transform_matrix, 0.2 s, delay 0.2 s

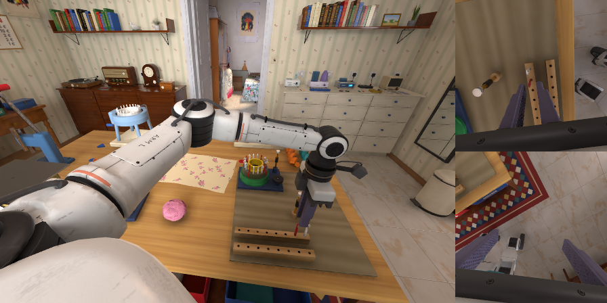R 433 -251 383, 0 0 -100, 0 -100 0, 128. L 541 163 120, -1 1 -100, -77 -64 0, 22. Base. Head 46 32. Camera 133 64 572, 59 61 -52, 72 -70 0
right matrix: 1.000 0.000 0.000 0.433 0.000 -1.000 0.000 -0.251 0.000 0.000 -1.000 0.383; gripper: 0.128
left matrix: 0.638 -0.770 -0.007 0.541 -0.770 -0.638 0.006 0.163 -0.009 0.002 -1.000 0.120; gripper: 0.022
base: 0.000 0.000 0.000
head: 0.798 0.551

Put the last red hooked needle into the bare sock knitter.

right matrix: 1.000 0.000 0.000 0.433 0.000 -1.000 0.001 -0.251 0.000 -0.001 -1.000 0.383
left matrix: 0.640 -0.768 -0.001 0.544 -0.768 -0.640 0.000 0.160 -0.001 0.001 -1.000 0.110
head: 0.796 0.553
